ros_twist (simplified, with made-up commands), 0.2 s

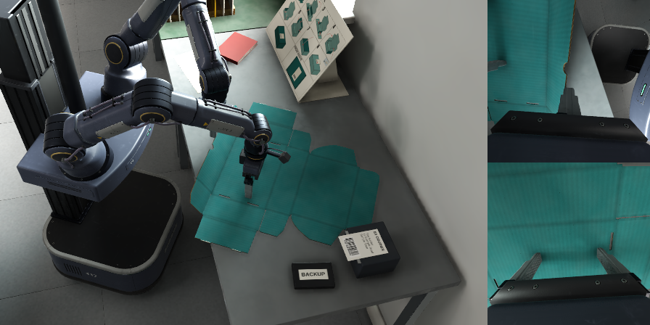R 567 -50 765, 1 0 -100, -1 -100 0, 110. L 407 46 820, -2 1 -100, -100 -1 2, 0. Base. Camera 747 -1005 2037, -14 62 -78, 96 27 4

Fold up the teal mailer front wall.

right_twist: {linear: {x: -0.002, y: 0.001, z: 0.001}, angular: {x: 0.00, y: 0.00, z: 0.00}}
right_gripper: {position: 0.110}
left_twist: {linear: {x: 0.099, y: 0.003, z: 0.034}, angular: {x: 0.00, y: 0.00, z: 0.00}}
left_gripper: {position: 0.000}
cmd_vel: {linear: {x: 0.000, y: 0.000}, angular: {z: 0.00}}
